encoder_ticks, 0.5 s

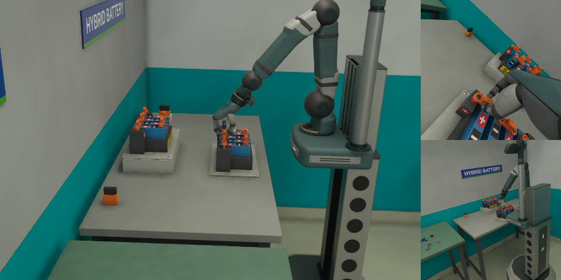R joints -6 -4 145 7 6, 418 59 140, -8 6 -99, 100 2 -8, 2, tips 16 35 123, 16 58 124, 7 45 63. Torso joints 582. Base. Camera 431 1874 798, 2 -94 -35, -100 -3 3
1975,1998,3700,2124,2121,2,16,35,123,16,58,124,7,45,63,582,0,0,2048

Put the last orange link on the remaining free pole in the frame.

1975,2014,3704,2106,2121,0,16,39,121,17,53,122,7,45,63,582,0,0,2048
